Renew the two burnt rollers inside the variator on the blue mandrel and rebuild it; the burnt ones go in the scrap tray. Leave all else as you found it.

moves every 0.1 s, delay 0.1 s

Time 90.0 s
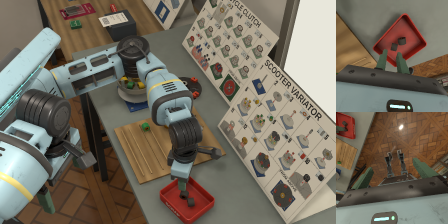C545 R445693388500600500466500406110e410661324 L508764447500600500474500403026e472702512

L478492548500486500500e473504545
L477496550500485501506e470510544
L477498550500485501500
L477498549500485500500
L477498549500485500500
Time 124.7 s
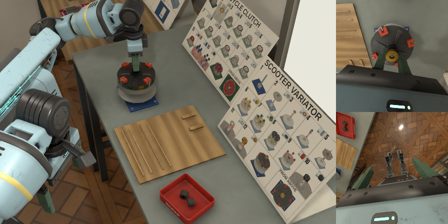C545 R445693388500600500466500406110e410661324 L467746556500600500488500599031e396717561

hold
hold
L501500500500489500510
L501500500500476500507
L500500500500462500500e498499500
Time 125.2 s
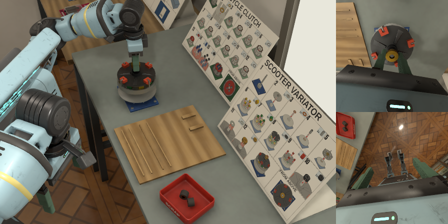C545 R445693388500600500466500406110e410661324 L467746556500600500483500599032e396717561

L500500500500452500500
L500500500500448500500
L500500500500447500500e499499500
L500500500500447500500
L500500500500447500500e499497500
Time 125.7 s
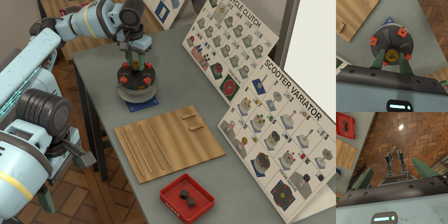C545 R445693388500600500466500406110e410661324 L467746556500600500410500543038e396717561

L500500500500446500500
L500500500499446500500
L500500500499446500500e499499500
L500500500500447501500
L500500500500447501500
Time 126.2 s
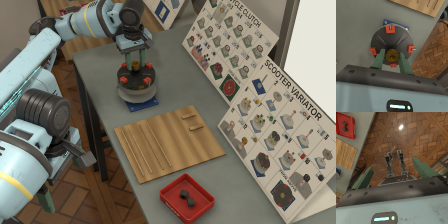C545 R445693388500600500466500406110e410661324 L468746556500600500416500446038e396717561

L500500500500447500500e498499500
L500500500500446500500
L499500500500446500500
L500500500500447500500e498497500
L500500500500447500500
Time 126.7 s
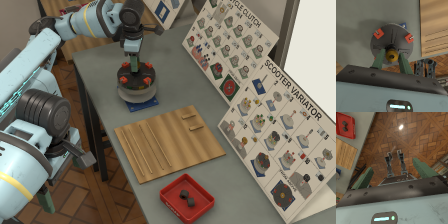C545 R445693388500600500466500406110e410661324 L467746556500600500500500400038e396716561

L500500500500447500500
L500500500500447500500
L500500500499447500500e499499500
L500500500499447500500
L500500500500447500500
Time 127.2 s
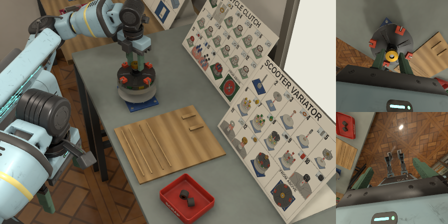C545 R445693388500600500466500406110e410661324 L467746556500600500584500446038e395716561

L500500500500447500500e499497500
L500500500500446500500
L500500500500446500500
L500500500500447500500
L500500500500448500500e499498500
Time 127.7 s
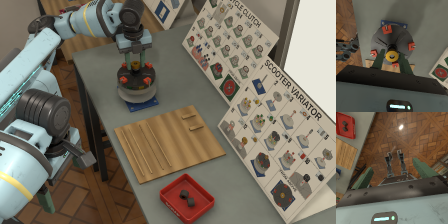C545 R445693388500600500466500406110e410661324 L467746556500600500594500533038e395715561

L500500500500458500500
L500500500500472500483
L500500500500495500500
L500500500500518500500
L500500500500536500500e499499500
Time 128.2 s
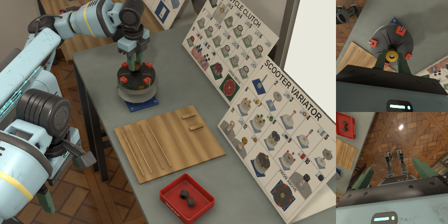C545 R445693388500600500466500406110e410661324 L467746556500600500562500578031e395715561

L500500500500548500500
L500500500500553500500
L500500500500554500500e500501500
L500500500500554500500
L500500500500553500500
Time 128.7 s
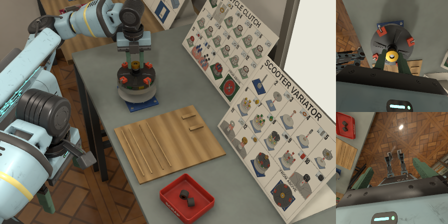C545 R445693388500600500466500406110e410661324 L467746556500600500600500498030e395715561

L500500500500553500500e499499500
L500500500500553500500
L500500500500553500500
L500500500500554500500
L500500500500553500500e500500500
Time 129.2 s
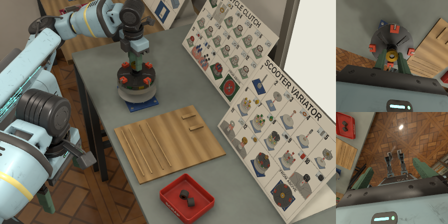C545 R445693388500600500466500406110e410661324 L467746556500600500553500415030e395716561

L500500500500553500500
L500500500500554500500
L500500500500554500500e499501500
L500500500500553500500
L500500500500553500500
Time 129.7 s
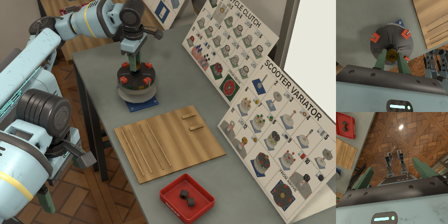C545 R445693388500600500466500406110e410661324 L467746556499600500457500410030e396716561

L500500500500554499500e498499500
L500500500500554500500
L500500500500553500500
L500500500500553500500
L500500500500554500500e499501500
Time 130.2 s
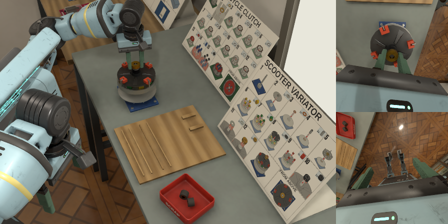C545 R445693388500600500466500406110e410661324 L467746556500600500402500478030e396717561

L500500500500553500500
L500500500500553500500
L500500500499553500500e499500500
L500500500500553500500
L500500500500551500500
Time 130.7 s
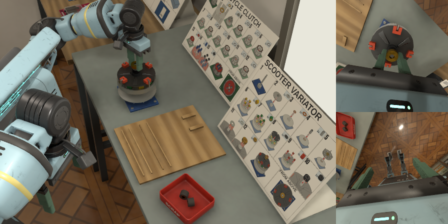C545 R445693388500600500466500406110e410661324 L467746556499600500437500578030e396717561

L500500500500542500500
Re500501500 L500500500500531500500e499498500
L500500500500517500500
hold
hold
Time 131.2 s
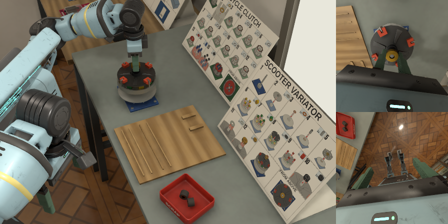C545 R445693388500600500466500406110e410661324 L467746556499600500490500599030e396717561

hold
L500500500500489500510
L500500500500476500508
L500500500500462500500
L500500500500452500500e498499500
L500500500500448500500
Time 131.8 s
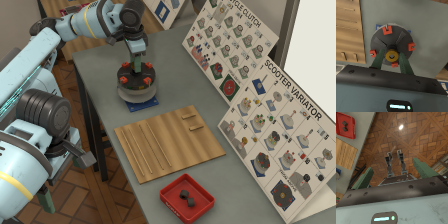C545 R445693388500600500466500406110e410661324 L467746556499600500457500590040e396717561

L500500500500447500500
L501500500500447500500e499499500
L500500500500447500500
L500500500500447500500
L500500500500446500500e498499500
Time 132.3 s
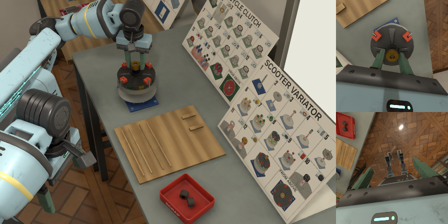C545 R445693388500600500466500406110e410661324 L467746556500600500401500514038e396717561

L500500500500447500500
L500500500500447500500
L500500500500447500500e499498500
L500500500499446500500
L500500500499446500500
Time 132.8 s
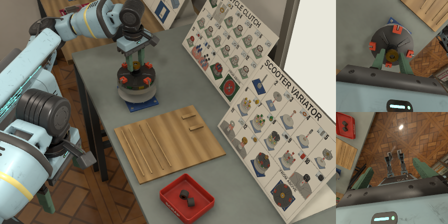C545 R445693388500600500466500406110e410661324 L468746556500600500428500431038e396716561

L500500500500447501500e500498500
L500500500500447501500
L500500500500447500500
L500500500500447500500e499498500
L500500500500447500500
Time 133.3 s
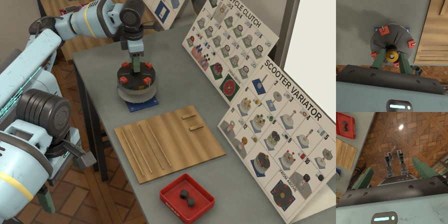C545 R445693388500600500466500406110e410661324 L468746556499600500520500402038e396716561

L500500500500447500500
L500500500500447500500e498498500
L500500500500446500500
L500500500500447500500
L500500500500447500500
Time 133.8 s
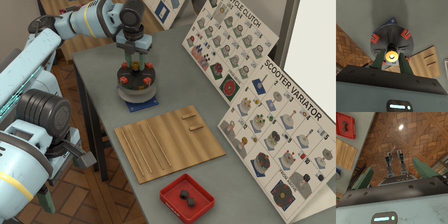C545 R445693388500600500466500406110e410661324 L467746556500600500597500474038e395715561

L500500500500447500500e499497500
L500500500500447500500
L500500500500449500500
L500500500500458500500
L500500500500472500483e498497500
